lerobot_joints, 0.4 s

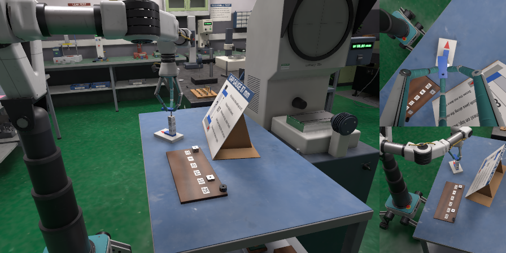R joints 89 1 -101 70 -87 80 -127, 500 161 158, -1 0 -100, 96 28 -1, 24, tips 0 -18 199, 16 9 200, -16 9 199. Torso joints 486. Base. Camera 422 -883 498, 14 91 -38, 99 -17 -3
{"j1.pos": 89.2, "j2.pos": 1.0, "j3.pos": -100.9, "j4.pos": 70.2, "j5.pos": -86.6, "j6.pos": 79.6, "j7.pos": -127.3, "grip.pos": 14, "thumb_x.pos": 0.0, "thumb_y.pos": -18.2, "thumb_z.pos": 199.1, "index_x.pos": 16.2, "index_y.pos": 9.2, "index_z.pos": 199.7, "middle_x.pos": -16.3, "middle_y.pos": 9.4, "middle_z.pos": 199.1, "t1.pos": 485.9, "forward.pos": 0.0, "left.pos": 0.0, "turn_left.pos": 0.0}

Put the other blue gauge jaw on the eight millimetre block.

{"j1.pos": 88.4, "j2.pos": -0.4, "j3.pos": -101.1, "j4.pos": 68.4, "j5.pos": -86.8, "j6.pos": 79.1, "j7.pos": -127.3, "grip.pos": 6, "thumb_x.pos": 1.0, "thumb_y.pos": -7.4, "thumb_z.pos": 196.1, "index_x.pos": 1.4, "index_y.pos": -0.7, "index_z.pos": 193.8, "middle_x.pos": -6.0, "middle_y.pos": 3.5, "middle_z.pos": 196.0, "t1.pos": 485.9, "forward.pos": 0.0, "left.pos": 0.1, "turn_left.pos": 0.0}
